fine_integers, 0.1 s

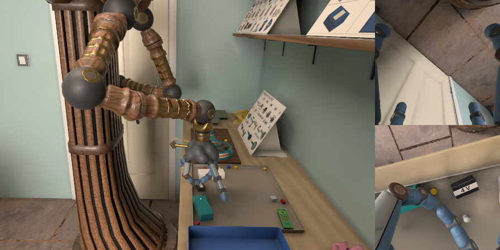R 390 -411 63, -1 0 -100, 85 52 0, 5, tips 0 -12 163, 146 0 158, 0 12 162, -146 0 157. L -118 518 1, 0 0 -100, 0 -100 0, 195, tips 0 110 179, 110 0 179, 0 -110 179, -110 0 179. Base. Camera 337 -1375 611, 0 95 -31, 100 1 2
39043,-41098,6280,-15302,-27379,23,450,0,-1209,16284,14561,27,15759,29,1201,16230,-14585,-12,15732,-11760,51779,107,31401,-45,29,19540,0,10975,17883,10983,-1,17879,0,-10983,17879,-10982,2,17879,0,0,0

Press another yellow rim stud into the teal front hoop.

38762,-42232,4187,-15557,-27280,-29,473,0,-1227,16300,14647,36,15791,30,1231,16252,-14591,-12,15726,-11721,51798,103,31395,-47,9,19540,0,10975,17883,10985,-1,17878,0,-10985,17878,-10983,2,17879,0,8,1
